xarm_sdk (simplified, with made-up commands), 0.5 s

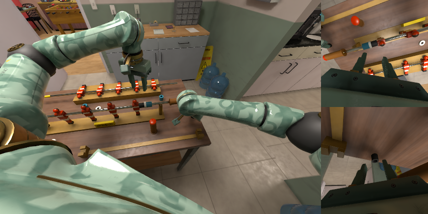R 498 20 64, 50 -14 -85, 27 96 0, 45. L 423 278 212, -1 0 -100, -8 100 0, 45. Base. Head 25 50. Camera 124 33 522, 58 27 -77, 43 -91 0
right.set_servo_cartesian([497.8, 19.8, 63.8, -179.9, 31.7, 164.2])
right.set_gripper_position(350)
left.set_servo_cartesian([422.8, 278.2, 211.7, -179.8, -0.4, -175.2])
left.set_gripper_position(348)
base.move(0.0, 0.0, 0.0)
head.move(25.2, 50.4)

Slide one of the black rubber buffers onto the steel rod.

right.set_servo_cartesian([524.8, 14.0, 22.4, -180.1, 31.8, 164.2])
left.set_servo_cartesian([422.8, 278.0, 211.8, -179.8, -0.4, -175.2])
left.set_gripper_position(352)
base.move(0.1, 0.0, 0.0)
head.move(25.1, 50.4)
